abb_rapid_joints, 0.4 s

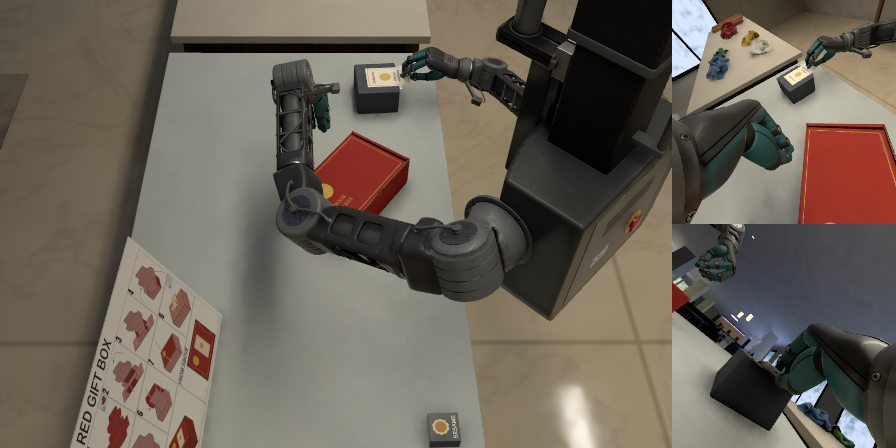R joints 28 23 12 43 117 -65 -116, 674 -392 85, 73 44 -51, 35 40 85, 0, tips 15 40 123, 24 53 125, 6 52 124, -10 40 63. L joints 65 12 -60 64 72 -70 -4, 621 -29 178, -24 -5 -97, -63 76 12, 0, tips 14 -39 124, 21 -48 125, 4 -49 125, -13 -51 122. Torso joints 366. Base. Camera -315 910 1416, 44 -46 -77, -72 -70 1
T_ROB_R: MoveAbsJ [27.8,22.9,12.5,42.7,117.3,-65.0,-116.2], vmax, fine, tool0;
T_ROB_R: g_MoveTo 0.0;
T_ROB_R: Set_thumb [15.2,39.5,123.2];
T_ROB_R: Set_index [23.9,53.0,125.4];
T_ROB_R: Set_middle [6.3,51.9,123.5];
T_ROB_R: Set_ring [-9.8,40.4,62.9];
T_ROB_L: MoveAbsJ [65.1,12.0,-60.4,64.3,71.6,-70.1,-3.8], vmax, fine, tool0;
T_ROB_L: g_MoveTo 0.0;
T_ROB_L: Set_thumb [13.7,-39.0,123.8];
T_ROB_L: Set_index [21.3,-48.2,124.9];
T_ROB_L: Set_middle [4.0,-49.3,124.7];
T_ROB_L: Set_ring [-12.7,-51.1,121.9];
Set_torso [366.3];
Set_base [0.0,0.0,0.0];

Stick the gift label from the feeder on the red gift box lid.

T_ROB_R: MoveAbsJ [24.8,25.4,7.8,54.2,110.9,-57.5,-105.2], vmax, fine, tool0;
T_ROB_R: Set_thumb [16.4,49.6,119.6];
T_ROB_R: Set_index [21.9,45.0,122.2];
T_ROB_R: Set_middle [6.1,49.1,122.2];
T_ROB_R: Set_ring [-9.8,40.9,57.8];
T_ROB_L: MoveAbsJ [65.1,12.1,-60.4,64.3,71.6,-70.1,-3.7], vmax, fine, tool0;
T_ROB_L: Set_thumb [14.1,-43.1,122.5];
T_ROB_L: Set_index [21.3,-50.2,124.9];
T_ROB_L: Set_middle [4.0,-49.2,124.7];
T_ROB_L: Set_ring [-12.7,-51.0,121.1];
